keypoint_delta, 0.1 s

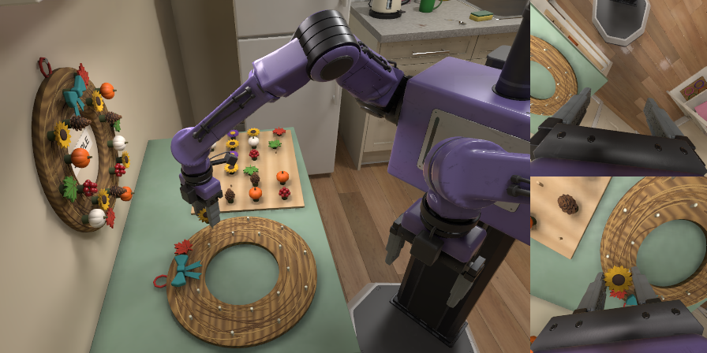R -173 633 615, 0 100 1, 73 0 -68, 46. L 225 485 327, 0 100 0, 67 0 -74, 94. Base. Camera 738, -3 64 77, 100 5 0

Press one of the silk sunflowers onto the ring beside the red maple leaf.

R496502468508500493491500504 L500500500 B500500500
